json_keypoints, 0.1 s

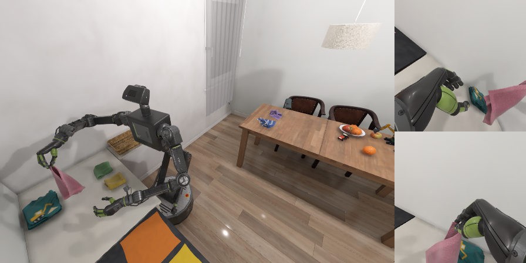R 576 -231 1161, 44 34 -83, 89 -9 44, 0, tips 16 41 124, 21 53 126, 3 49 126, -12 47 121, -28 49 109. L 537 27 929, 20 -97 -9, -98 -21 -1, 42, tips 15 -18 125, 21 -75 126, 4 -76 125, -13 -76 122, -27 -78 110. Base. Camera 636 794 1774, -69 -43 -58, -50 86 -4
{"right": {"points": [523.5, -272.4, 1260.7, 567.5, -230.5, 1156.8, 585.4, -232.3, 1165.5], "thumb": [15.8, 40.6, 124.4], "index": [21.0, 53.4, 126.2], "middle": [2.8, 48.9, 125.8], "ring": [-12.3, 46.9, 121.4], "little": [-28.1, 48.8, 109.5]}, "left": {"points": [512.4, 144.4, 939.8, 506.7, 21.1, 929.3, 567.3, 33.8, 929.7], "thumb": [14.9, -18.4, 124.6], "index": [20.9, -75.0, 125.5], "middle": [3.7, -75.7, 125.4], "ring": [-12.6, -75.9, 121.9], "little": [-27.4, -77.9, 109.5]}, "base": [0.0, 0.0, 0.000]}

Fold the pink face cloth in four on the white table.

{"right": {"points": [520.6, -272.5, 1261.5, 563.7, -229.8, 1157.5, 581.6, -231.3, 1166.2], "thumb": [17.3, 62.2, 115.3], "index": [19.7, 38.8, 120.1], "middle": [4.2, 41.8, 121.6], "ring": [-12.2, 46.5, 121.1], "little": [-27.6, 49.6, 109.5]}, "left": {"points": [515.3, 139.1, 941.7, 506.5, 15.9, 931.1, 567.2, 27.0, 931.5], "thumb": [14.8, -18.3, 124.6], "index": [21.0, -75.3, 125.5], "middle": [3.7, -74.7, 125.4], "ring": [-12.6, -75.7, 121.9], "little": [-27.4, -77.8, 109.5]}, "base": [0.1, 0.0, 0.000]}
